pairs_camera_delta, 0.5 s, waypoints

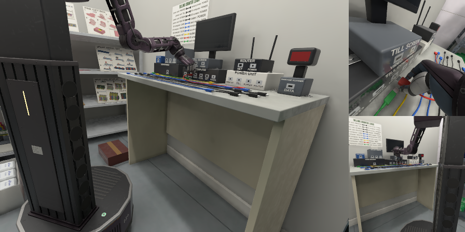R 100 -257 966, 18 80 57, 77 24 -59, 4, tips 13 30 106, 12 55 106, 6 37 53, -9 36 47, -18 35 43. Base. Camera 939, 6 -95 -31

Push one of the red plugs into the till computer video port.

position x=+10 y=-1 z=+8 rotation rx=+0.7 ry=+5.3 rz=+0.3 grip=-4 thumb thumb_x=+2 thumb_y=+12 thumb_z=-4 index index_x=+2 index_y=-11 index_z=-3 middle middle_x=+0 middle_y=+0 middle_z=+0 ring ring_x=+0 ring_y=+0 ring_z=+0 little little_x=+0 little_y=+0 little_z=+0 | base forward=+0 left=+0 turn_left=+0.0
